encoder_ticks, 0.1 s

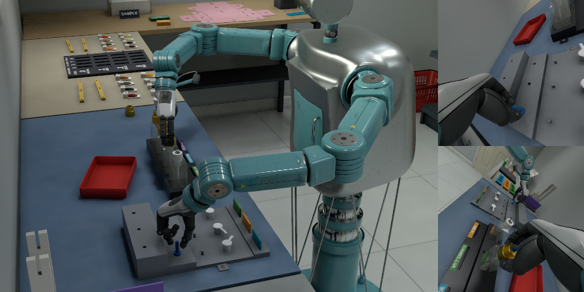R joints 103 28 -91 86 101 -55 -14, 554 -38 132, 0 -1 -100, 36 93 -1, 27, tips 14 25 124, 25 67 125, 6 68 125. L joints 90 53 -83 64 106 -55 -37, 630 363 60, 0 0 -100, -76 64 0, 7, tips 15 -31 124, 15 -63 125, 7 -43 74. Torso joints 259. Base. Camera 862 1461 839, -26 -86 -43, -96 29 0
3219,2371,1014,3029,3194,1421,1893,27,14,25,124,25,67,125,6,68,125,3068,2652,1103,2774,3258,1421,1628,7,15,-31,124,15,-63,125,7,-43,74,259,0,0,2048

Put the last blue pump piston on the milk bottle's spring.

3280,2384,930,3142,2985,1467,2332,12,18,54,114,22,51,120,6,53,120,3067,2650,1102,2771,3258,1422,1627,8,15,-31,124,15,-63,125,7,-43,75,259,0,0,2048
